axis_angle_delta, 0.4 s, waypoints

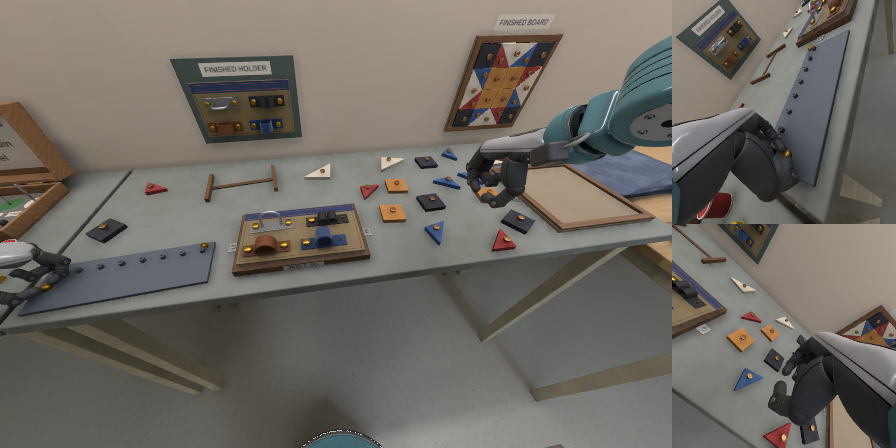R 473 -309 132, 0 0 -100, 100 0 0, 4, tips 18 33 107, 18 61 108, 6 44 74. L 487 477 5, 0 0 -100, -82 58 0, 2, tips 18 -34 106, 18 -58 108, 7 -44 68. Base. Head -9 46. Camera 206 -12 381, 69 -11 -72, -15 -99 0

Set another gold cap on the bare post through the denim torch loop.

right position: 0.0 0.0 0.0; gripper: 0.4; thumb: 0.0 0.0 0.0; index: 0.0 0.0 0.0; middle: 0.0 -0.1 0.0
left position: 0.0 -0.2 1.6; gripper: 0.0; thumb: 0.0 -0.4 -0.1; index: 0.1 0.6 -0.3; middle: 0.0 0.0 -0.3
